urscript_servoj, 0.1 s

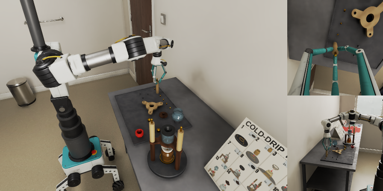R joints 107 12 -117 61 -67 75 57, 657 9 866, 0 0 -100, -97 24 0, 16, tips 0 -13 198, 13 8 199, -13 8 199. Torso joints 286. Base. Camera 230 -982 1497, 25 78 -57, 94 -34 -5
servoj([1.8711, 0.2072, -2.0445, 1.0647, -1.1763, 1.3072, 1.0018])
rq_move(232)
set_thumb([0.000, -0.013, 0.198])
set_index([0.013, 0.008, 0.199])
set_middle([-0.013, 0.008, 0.199])
set_torso([0.286])
set_base([0.000, 0.000, 0.0000])

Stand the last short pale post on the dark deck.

servoj([1.8819, 0.2097, -2.0405, 1.0677, -1.1722, 1.3172, 1.0019])
rq_move(253)
set_thumb([0.000, 0.003, 0.193])
set_index([-0.009, -0.005, 0.189])
set_middle([0.008, -0.005, 0.189])
set_base([0.000, 0.000, 0.0001])
